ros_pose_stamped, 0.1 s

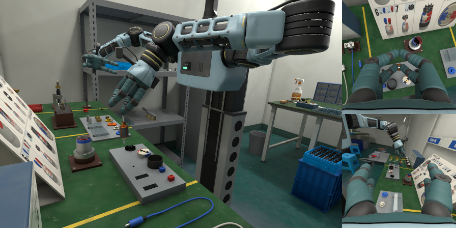R 448 -239 288, 2 100 -7, 98 -1 20, 112, tips 19 -66 131, 19 66 131, -19 66 131, -19 -66 131. L 508 165 199, 57 -13 -81, -22 -98 0, 0, tips 19 7 130, 19 -7 130, -19 -9 131, -19 9 131. Base. Camera 680 663 323, -55 -79 -26, -83 55 6
right_pose: {position: {x: 0.4484, y: -0.2387, z: 0.2880}, orientation: {x: -0.469, y: -0.561, z: -0.534, w: 0.424}}
right_gripper: {position: 0.1117}
right_thumb: {thumb_x: 0.0186, thumb_y: -0.0658, thumb_z: 0.1312}
right_index: {index_x: 0.0186, index_y: 0.0657, index_z: 0.1312}
right_middle: {middle_x: -0.0186, middle_y: 0.0657, middle_z: 0.1312}
right_ring: {ring_x: -0.0186, ring_y: -0.0657, ring_z: 0.1312}
left_pose: {position: {x: 0.5081, y: 0.1651, z: 0.1989}, orientation: {x: 0.947, y: -0.104, z: 0.303, w: 0.035}}
left_gripper: {position: 0.0000}
left_thumb: {thumb_x: 0.0186, thumb_y: 0.0067, thumb_z: 0.1303}
left_index: {index_x: 0.0186, index_y: -0.0065, index_z: 0.1301}
left_middle: {middle_x: -0.0186, middle_y: -0.0087, middle_z: 0.1308}
left_ring: {ring_x: -0.0186, ring_y: 0.0090, ring_z: 0.1307}
base: {forward: 0.0000, left: 0.0000, turn_left: 0.000}

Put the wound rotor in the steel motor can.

right_pose: {position: {x: 0.4487, y: -0.2390, z: 0.2878}, orientation: {x: -0.469, y: -0.562, z: -0.534, w: 0.424}}
left_pose: {position: {x: 0.5416, y: 0.1250, z: 0.2083}, orientation: {x: 0.944, y: -0.129, z: 0.302, w: 0.043}}
left_gripper: {position: 0.0004}
left_thumb: {thumb_x: 0.0186, thumb_y: 0.0051, thumb_z: 0.1296}
left_index: {index_x: 0.0186, index_y: -0.0034, index_z: 0.1287}
left_middle: {middle_x: -0.0186, middle_y: -0.0043, middle_z: 0.1288}
left_ring: {ring_x: -0.0186, ring_y: 0.0043, ring_z: 0.1286}
base: {forward: 0.0001, left: 0.0000, turn_left: 0.000}
